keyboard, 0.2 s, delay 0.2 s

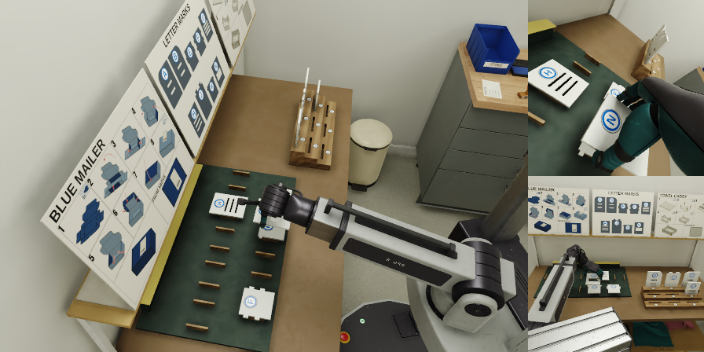R 33 1017 761, -10 99 1, 17 0 99, 88, tips 16 -3 122, 21 100 120, 4 100 123, -13 99 119, -28 95 101. Base. Camera 1139, 2 75 67, 100 -3 0

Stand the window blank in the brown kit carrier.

> d26 r20 w46 i1 j3 x15
